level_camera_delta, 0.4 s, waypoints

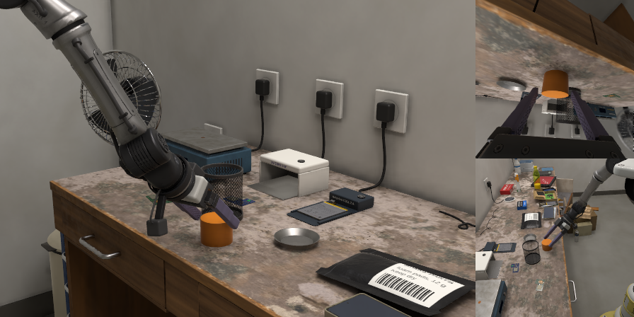R -41 401 1026, 38 67 64, -86 0 51, 68. Camera 448, 0 28 96, 100 0 0

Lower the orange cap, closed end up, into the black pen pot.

R503504508464530529500
